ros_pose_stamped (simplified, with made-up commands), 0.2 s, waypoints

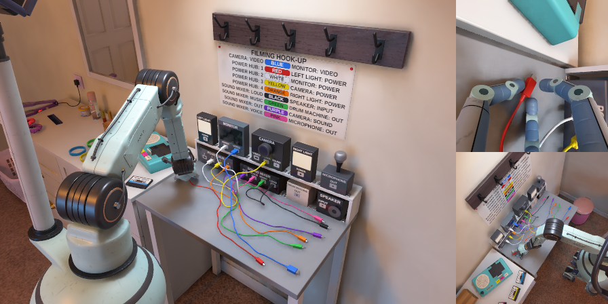R 545 299 21, 52 54 -67, 85 -35 38, 25, tips 0 -20 147, 18 10 146, -18 10 147. Base. Camera -289 -666 863, 65 56 -51, 64 -77 -4
pose: {position: {x: 0.5452, y: 0.2991, z: 0.0212}, orientation: {x: -0.717, y: -0.566, z: -0.404, w: 0.054}}
gripper: {position: 0.0253}
thumb: {thumb_x: 0.0000, thumb_y: -0.0204, thumb_z: 0.1467}
index: {index_x: 0.0178, index_y: 0.0102, index_z: 0.1463}
middle: {middle_x: -0.0182, middle_y: 0.0105, middle_z: 0.1466}
base: {forward: 0.0000, left: 0.0000, turn_left: 0.000}

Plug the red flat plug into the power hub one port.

pose: {position: {x: 0.5463, y: 0.3016, z: 0.0202}, orientation: {x: -0.669, y: -0.623, z: -0.396, w: 0.091}}
gripper: {position: 0.0256}
thumb: {thumb_x: 0.0000, thumb_y: -0.0210, thumb_z: 0.1469}
index: {index_x: 0.0179, index_y: 0.0102, index_z: 0.1463}
middle: {middle_x: -0.0185, middle_y: 0.0109, middle_z: 0.1470}
base: {forward: 0.0003, left: 0.0000, turn_left: 0.000}
